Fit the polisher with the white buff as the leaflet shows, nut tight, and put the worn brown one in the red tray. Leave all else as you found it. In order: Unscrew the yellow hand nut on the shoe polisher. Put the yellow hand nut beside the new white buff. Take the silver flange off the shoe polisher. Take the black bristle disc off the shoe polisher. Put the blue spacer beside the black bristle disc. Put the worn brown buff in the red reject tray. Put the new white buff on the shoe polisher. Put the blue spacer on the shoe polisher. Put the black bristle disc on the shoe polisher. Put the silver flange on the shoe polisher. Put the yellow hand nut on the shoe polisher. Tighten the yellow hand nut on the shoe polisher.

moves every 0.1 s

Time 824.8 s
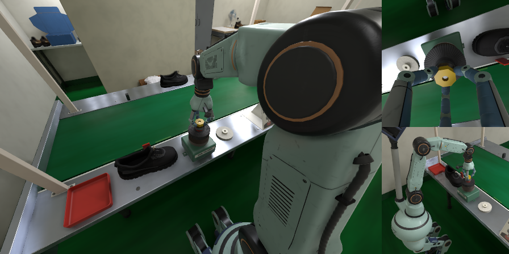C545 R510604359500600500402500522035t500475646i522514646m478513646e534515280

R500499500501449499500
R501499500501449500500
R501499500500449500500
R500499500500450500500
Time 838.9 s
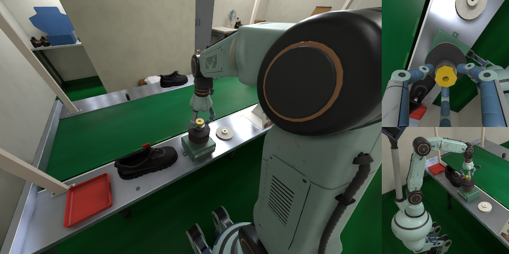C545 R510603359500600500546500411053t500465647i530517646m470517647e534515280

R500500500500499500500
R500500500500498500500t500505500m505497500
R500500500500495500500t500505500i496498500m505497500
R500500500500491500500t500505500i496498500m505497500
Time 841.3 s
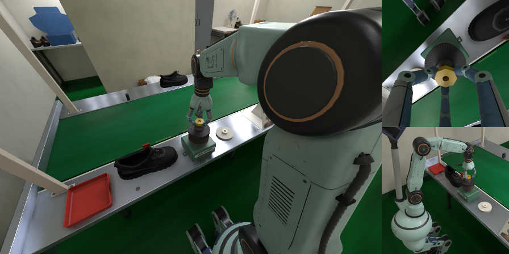C545 R510603359500600500418500557036t500475646i523513646m477513646e534515280

R500499500501447500500
R500499500501447500500
R499499500500448500500
R500499500500447500500
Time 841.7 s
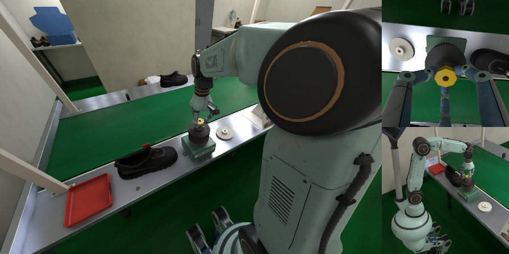C545 R510603359500600500402500482036t500475646i523513646m477513646e534515280

R500499499501447500500
R500499499501447500500
R500499499501447500500
R500499500501447500500
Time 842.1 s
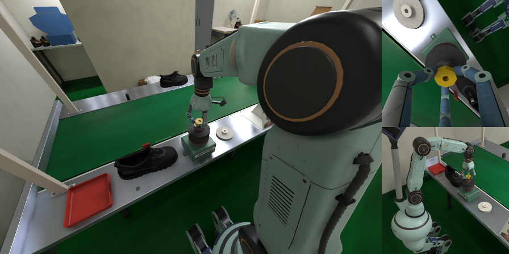C545 R510603359500600500444500417036t500475646i523513646m477513647e534515280

R500499499501447500500
R500499499500451500500i482489491m520490491
R501499500500470500500
R501499500500488500500
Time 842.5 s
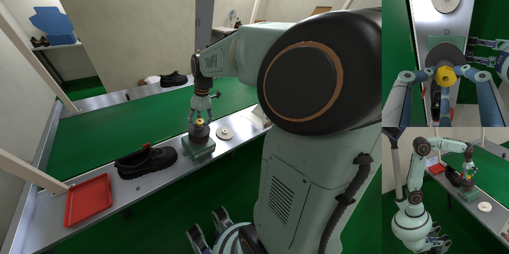C545 R510603359500600500506500400036t500475646i523513646m476513647e534515280

hold
hold
R500499500500502500500t500511496i486492494m516492494
R500499500500504500500t500504498i495497498m506497498
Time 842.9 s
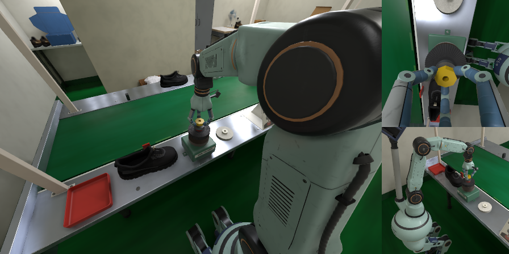C545 R510603359500600500507500400036t500475646i523513646m476513647e534515280

R501500500500511500500t500499500i501501500m499500500
R501500500500521500500t500497500i502502500m497501500
R500500500500535500500t500495500i504503500m496502500
R500500500500547500500t500492500i507504500m494504499
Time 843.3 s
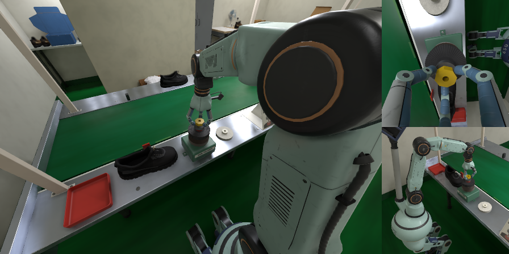C545 R510603359500600500476500403042t500471647i525515646m474514647e534515280

R500500499500553500500t500493500i505502500m496503499
R500500499499554501500t500496500m498502500
R500500500499554501500
R500500501499554500500
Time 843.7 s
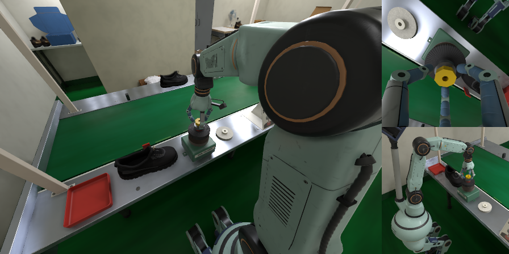C545 R510603359500600500413500451053t500465647i530517646m470517647e534515280

R500500500499554500500
R500500500500554500500
R500500500500554500500
R500500500499554500500
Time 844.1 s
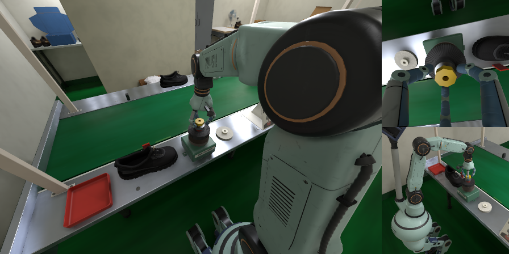C545 R510603359500600500402500520053t500465646i530517646m470517647e534515280

R500500500499554501500
R500500500500554501500
R500500500500553500500
R500500500499554500500
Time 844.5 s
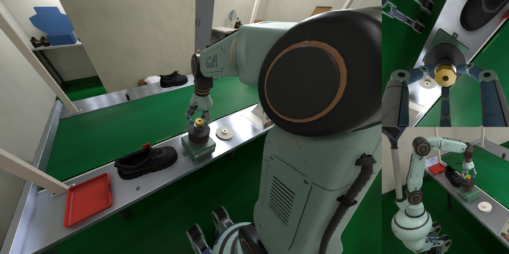C545 R510603359500600500456500590053t500465646i530517646m470517647e534515280

R500500500499554500500
R500500500500554500500
R500500500500553501500
R500500500500554501500
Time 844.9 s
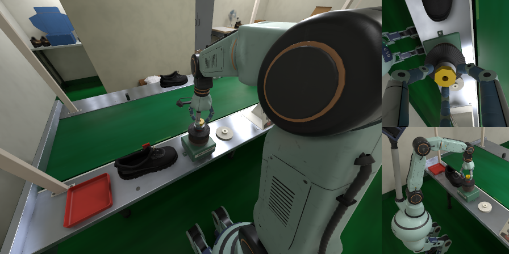C545 R510603359500600500535500594053t500465646i530517646m470517647e534515280

R500500500499554500500
R500500500499555500500
R500500500500554500500
R500500500500554500500
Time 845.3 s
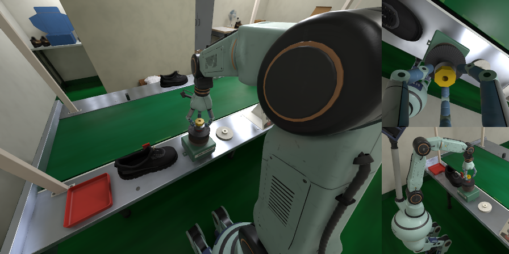C545 R510603359500600500592500539053t500465646i530517646m470517647e534515280

R500500500500554501500
R500500500500554501500
R500500500499554500500
R500500500499550500500
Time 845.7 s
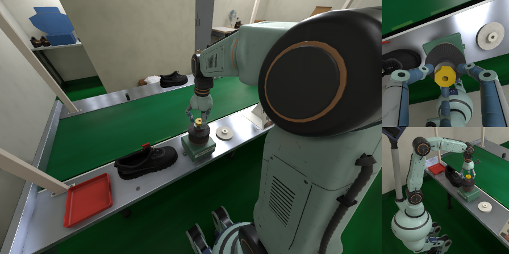C545 R510603359500600500592500460053t500465646i530517646m470517647e534515280

R500500500500531500500
R500500499500511500500
hold
hold
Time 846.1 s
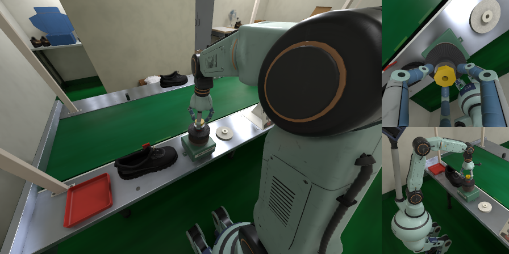C545 R510603359500600500577500436053t500465646i530517646m470517647e534515280

R500500501500499500500t500505500i496498500m505497500
R500500500500498500500
R500500500500495500500t500505500m505497500
R500500500500491500500t500505500i496498500m505497499
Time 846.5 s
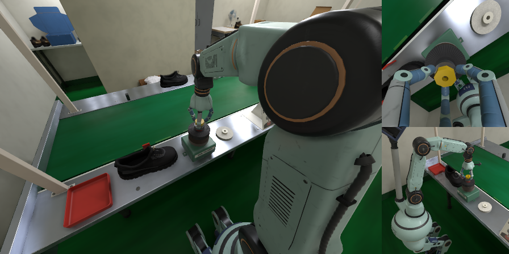C545 R510603359500600500579500439044t500470646i527515646m474515647e534515280

R500500500500481500500t500505500i496498500m505497500
R500500500500471500500t500505500m505497500
R500500500501460500500t500502499m503499499
R500500500501453500500t500508497i491494496m511495495
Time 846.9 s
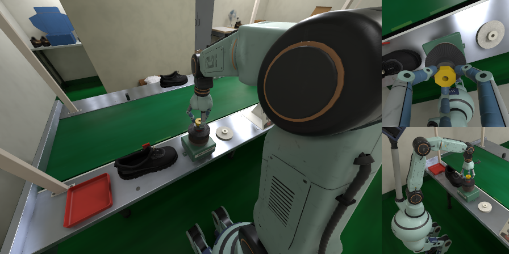C545 R510603359500600500595500468039t500473647i525515647m476513647e534515280

R500500500500449500500t500513494i484490492m518491491
R500500500500448499500t500515494i482488491m520490490
R500499500501448500500
R500499500501448500500i483490492
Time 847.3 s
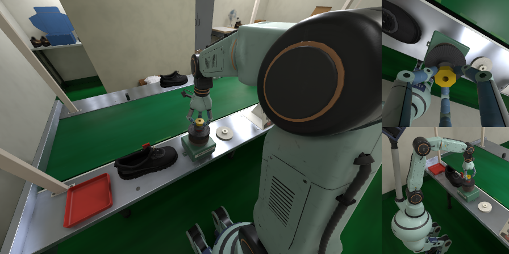C545 R510603359500600500586500550036t500474646i523513646m478513646e534515280

R500499500501448500500
R500499500500448500500
R500499500500448500500
R500499500501448500500
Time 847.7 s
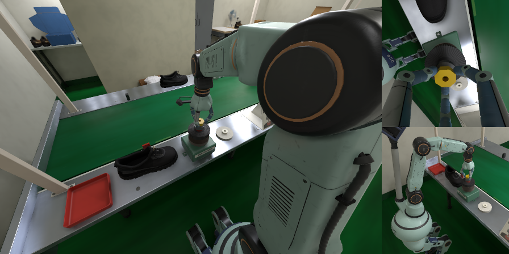C545 R510603359500600500526500597036t500474646i523513646m478513646e534515280

R500499500501448500500
R500499500501448500500
R500499501501448500500
R500499501501448500500
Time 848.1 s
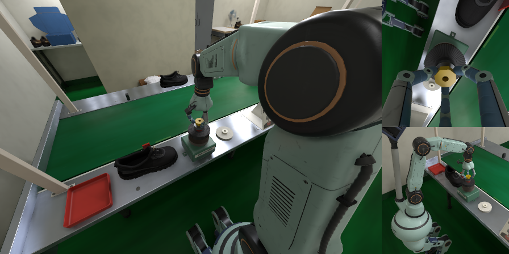C545 R510603359500600500451500587036t500474646i523513646m478513646e534515280

R500499500501448499500
R500499500501447499500
R500499501500448500500
R500499501500448500500
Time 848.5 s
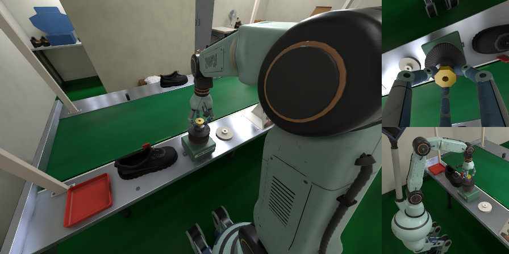C545 R510603359500600500404500527036t500474646i524513646m478513646e534515280

R500500500501448500500
R500500500501449500500
R500500500500448500500
R500500500500448500500
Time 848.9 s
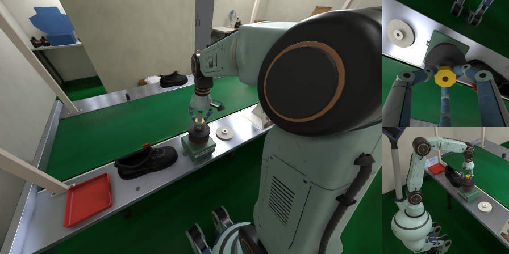C545 R510602359500600500413500451036t500474646i524513646m478513646e534515280

R500500500501448500500
R500499500501449500500i482491492m518489491
R500500500501449499500
R500500500501452499500
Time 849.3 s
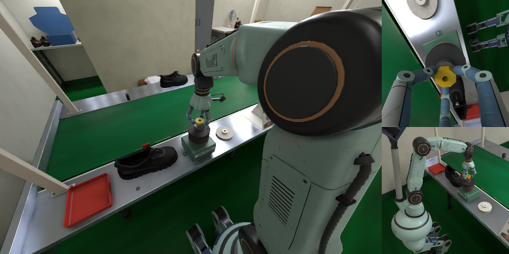C545 R510602359500600500472500404036t500474646i523513646m478513646e534515280

R500498500500469500500
R500497500
R500498500
hold
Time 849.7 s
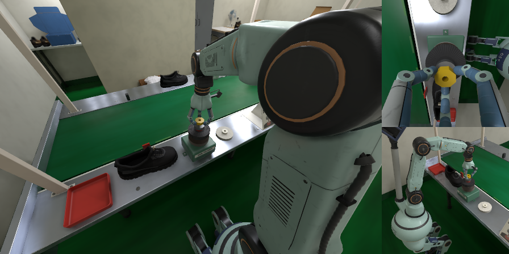C545 R510602359500600500499500400036t500474646i523513646m478513646e534515280

hold
hold
R500494500
R500488500501501500500
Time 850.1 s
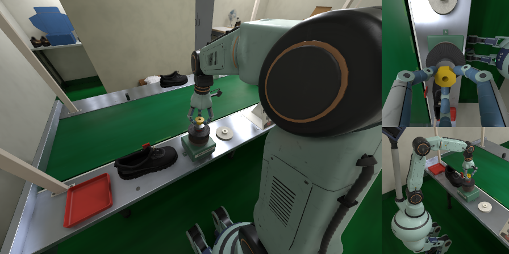C545 R510601359500600500499500400036t500474646i523513646m478513646e534515279

R502480500504507501500
R506476500507514503500
R517480500508517504500
R527491501508517504500
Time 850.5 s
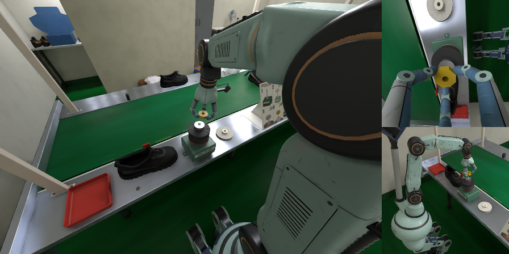C545 R515592360496599510478509403036t500474646i523513646m478513646e537513272

R532505502509517503500
R532517502509517503500
R530524501508517503500
R528527501508518503500
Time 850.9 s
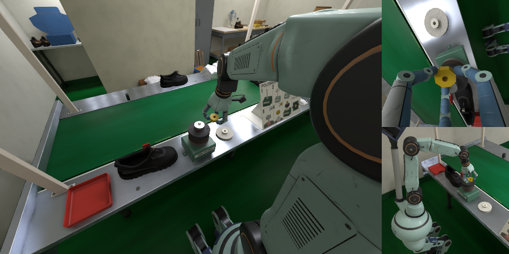C545 R529600361496597524454519413036t500474646i523513646m478513646e538511265

R526529501507517503500
R525530501505517503500
R524532502501517503500
R521532503497517503500
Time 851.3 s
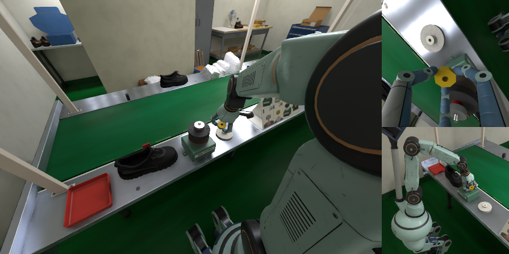C545 R539613362498596529432520429036t500474646i523513646m478513646e538511266

R519534502493517503500
R517535502492517502500
R514537502491517502500
R512537502491517502500
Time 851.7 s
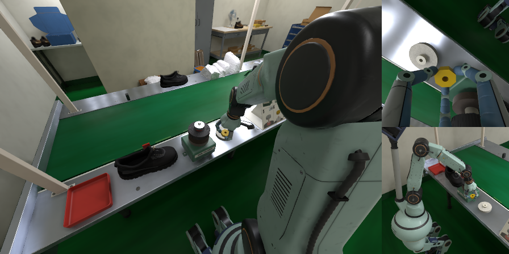C545 R546628362500599517416509447036t500474646i523513646m478513646e539515280

R510538502491517502500
R507538501491517502500
R504536501491517501500
R502533501491517501500
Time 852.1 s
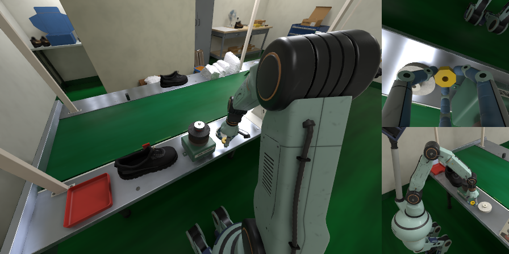C545 R549644362500600503405501470036t500474646i523513646m478513646e540522296

R501526501495517501500
R500519500498517500500
R500512499500517500500
R500508500500516500500
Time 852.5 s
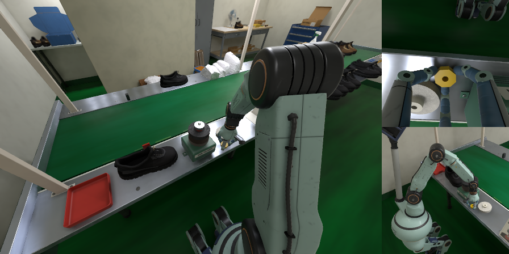C545 R549652362500600500400500495036t500474646i523513646m478513646e541526303

R500504500500510500500
R500502500
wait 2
R500501500t500507498i491495497m509494497
R500500500t500499500i499500500m501500500
R500496500t500498500i502501500m498501500
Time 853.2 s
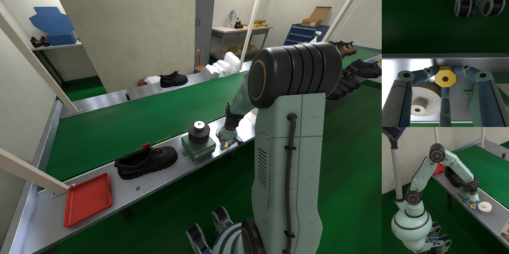C545 R549652362500600500400500501038t500474646i524514646m477513647e541526304

R500490500t500496500i503502500m497502500
R500476500t500490500i509505500m490506500
R500464499501500500500t500489500i509506500m490506500
R499455499508500500500t500493500i506504500m493504500
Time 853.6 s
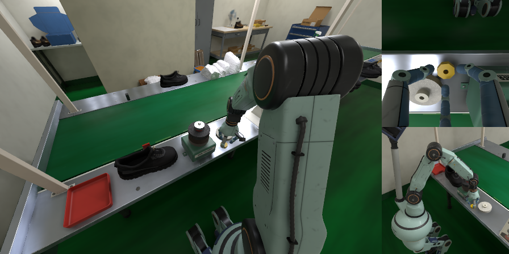C545 R549643362500600501400500501055t500464646i531518646m469518647e540523298

R497450498514500500500
R494448497517500500500
R490449497517500500500
R484451498516500501500
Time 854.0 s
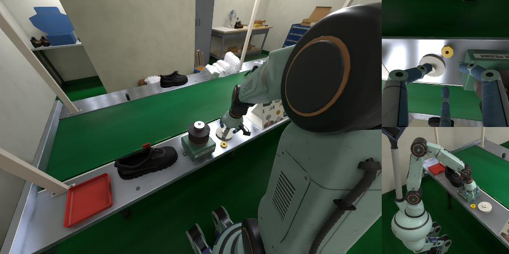C545 R546621362500597524400500501061t500462646i533519646m467519647e539513274

R478454497513499502500
R472460497507499503500
R465465498501499504500
R458471498494499504500
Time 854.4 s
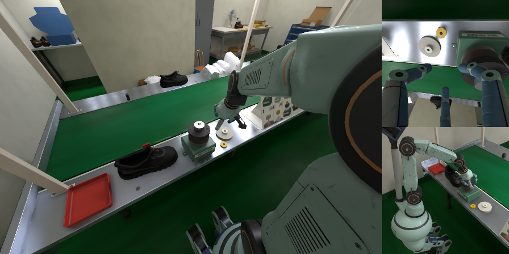C545 R534603361496593536400496500061t500462646i533519646m467519647e539510259

R453478498488499502500
R451489498484499500500
R454500499482500499500
R469516500482500497500
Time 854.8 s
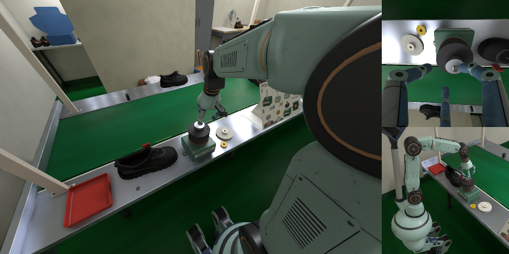C545 R514597360496599516400496501061t500462646i533519646m467519647e538512269

R485528501483499496500
R495525501489500498500
R499515500496500500500
R500507499
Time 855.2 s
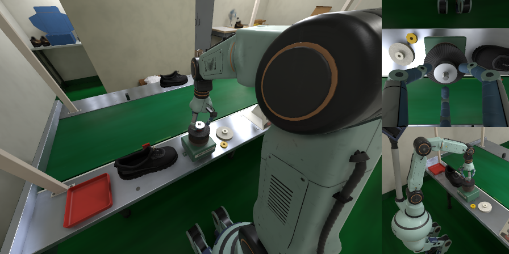C545 R510606359500600500400500501061t500462646i533519646m467519647e534516281

hold
hold
hold
R500502500t500504501i497498501m505497500
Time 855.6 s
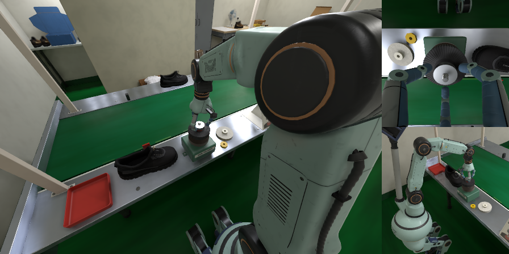C545 R510606359500600500400500501061t500462646i533519646m467519647e534516281

R500503500
R500504500t500504500i496498500
R500504500t500506500i495497500m505497500
Rt500506500i495497500m505497500
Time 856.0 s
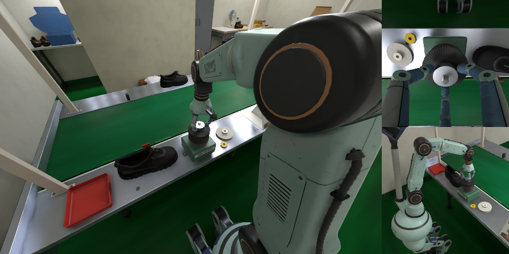C545 R510608359500600500400500501051t500467647i529517647m472516647e534516281

Rt500505500i496497500
Rt500501500i496497500m500500499
Rt500504499i496498499m504498499
Rt500509497i490494496m511494496
R500499500t500514495i485491493m517490493
R500493500t500515494i483490492m518489492
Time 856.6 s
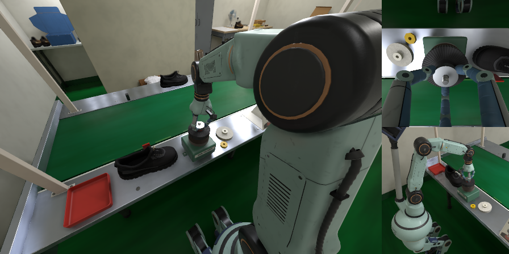C545 R510608359500600500400500501043t500471647i526515646m475515646e534516281

R500485500t500514495
R501475500i484491493m517490493
R502466502501500500500
R509465507507500502500
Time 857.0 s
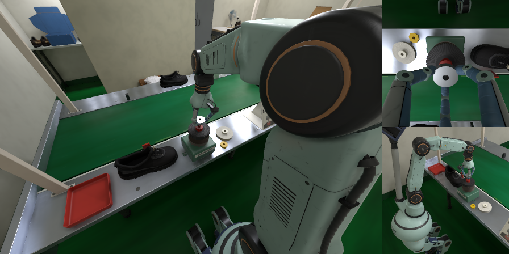C545 R511598360500600501400500501042t500472646i525515646m475514646e535515279

R518470514514500504500
R527485521517500504500
R531502526518500503500
R531515527519501501500
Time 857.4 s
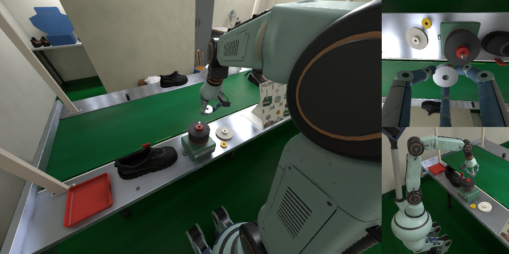C545 R519591367495598520400494500042t500472646i525515646m475514646e537512271

R531520526519501500500
R530522525519501499500
R530524525519501498500
R530525525517501498500
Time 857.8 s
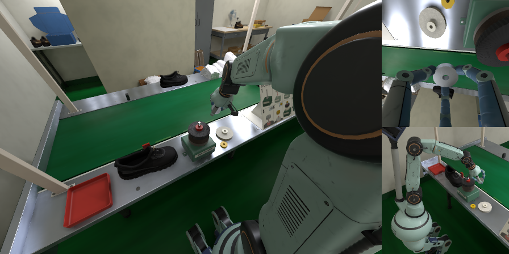C545 R533600381494587549400494499042t500472646i525515646m475514646e538512270

R530525525514502497500
R530525525508502496500
R530524526502502496500
R529524527495502496500
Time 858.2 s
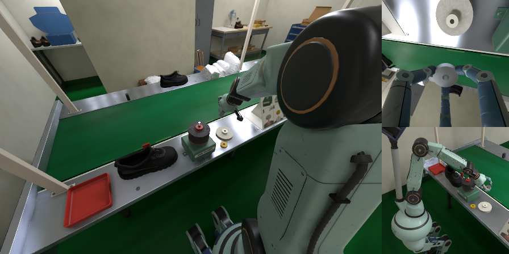C545 R545609391498581559400498500042t500472646i525515646m475514646e539515281

R529524527490501497500
R529524528486501498500
R528525527484501498500
R526527526483500499500
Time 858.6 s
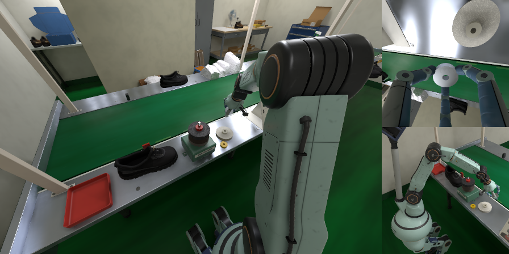C545 R559621404503591542400502502042t500472646i525515646m475514646e544525302

R524530525482500500500
R522534522482500501500
R519537519483500501500
R514540514483500502500
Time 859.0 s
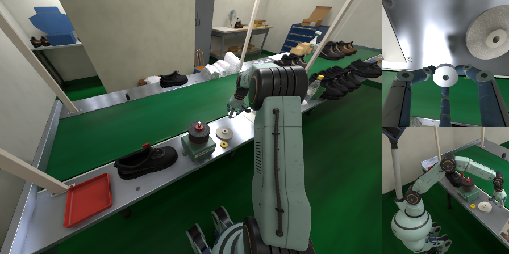C545 R569635412502599515400502501042t500472646i525515646m475514646e551544323

R509540510484500502500
R504534505491500501500
R501526502
R500517500500500500500
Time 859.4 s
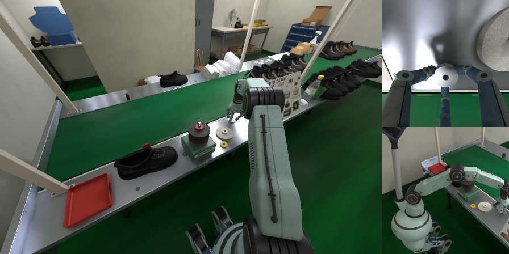C545 R571650415500600500400500501042t500472646i525515646m475514646e555560334

R500511500
R500505500
Ri484489493
hold
hold
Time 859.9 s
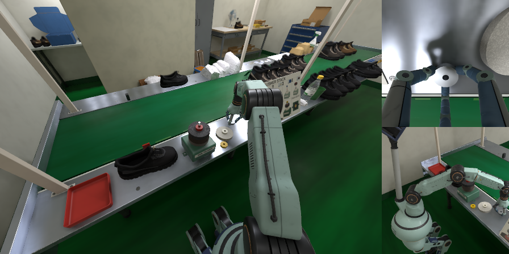C545 R571652415500600500400500501042t500472646i525515646m475515646e555562335

Rt500507498i492495497m509495497
R500501500t500501500i499500500m501500500
R500495500t500498500i502501500m498501500
R499487499502500500500t500496500i503502500m496502500
R493474493508500499500t500493500i506503500m494503500
R485465485514500499500t500493500
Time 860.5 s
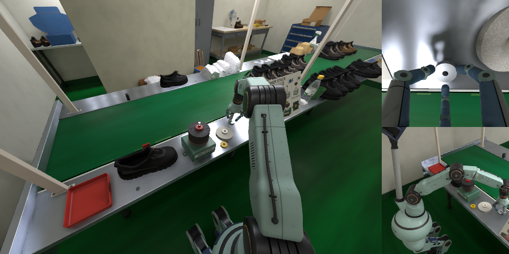C545 R570647413501600505400501501050t500467647i529517646m471517647e553555331

R476461476517500499500t500496500i503501500
R470464471518500499500
R468466469518500499500
R467467467517500501500
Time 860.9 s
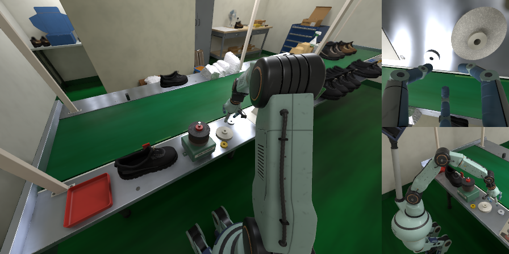C545 R558631403502595532400502502058t500463647i532518646m468518647e544530309

R467467467515500502500
R468467468513500502500
R467467469507499503500
R467467470501499504500
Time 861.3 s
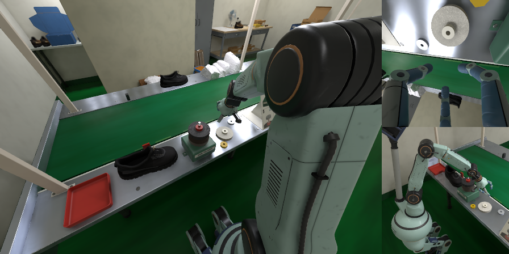C545 R543616389499587549400498501058t500463647i532518646m468519647e539517285

R467468471493499504500
R466467471487499503500
R466467472484498502500
R466467472481499501500
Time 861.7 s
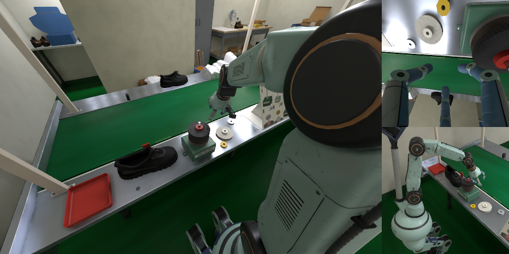C545 R529602376495593537400495500058t500463647i532518646m468519647e538513273

R465470471480499499500
R465477471480499498500
R468498473480500497500
R473520478482500497500
